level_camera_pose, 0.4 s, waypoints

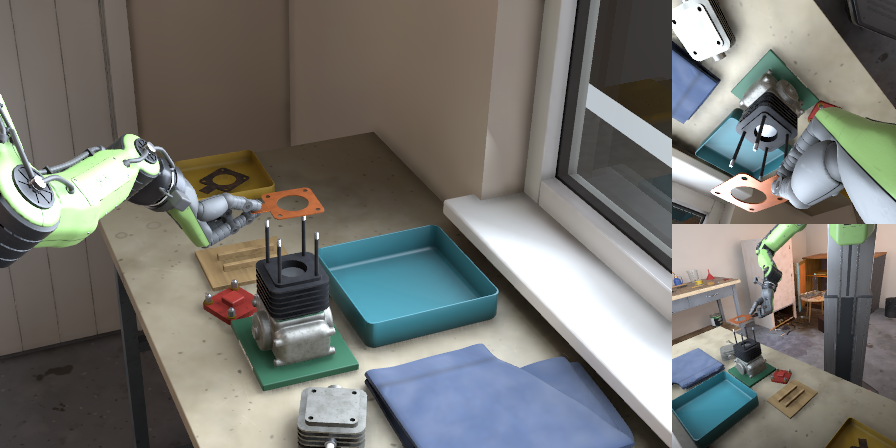R -111 781 1332, 82 9 56, -18 98 10, 0, tips 15 41 124, 17 50 125, 7 45 63, -10 44 55. Base. Camera 1039, 0 52 86, 100 -1 0
R472695583582509556482598510000t500500500i500500500m500500500r500500500 B500500500

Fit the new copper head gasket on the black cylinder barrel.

R472704584582505557486598511000t507531483i507467480
